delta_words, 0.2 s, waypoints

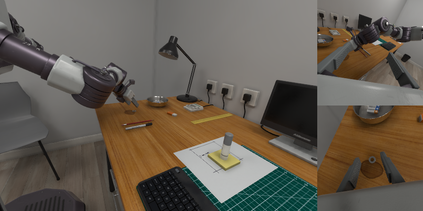R -139 303 831, 36 74 57, 85 0 -53, 54. L -368 142 758, 92 7 -37, -37 -5 -93, 104. Camera 348, 1 34 94, 100 -4 0

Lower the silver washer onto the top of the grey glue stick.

R right 3 down 8 away 4 close 13 L right 0 tipaway 0
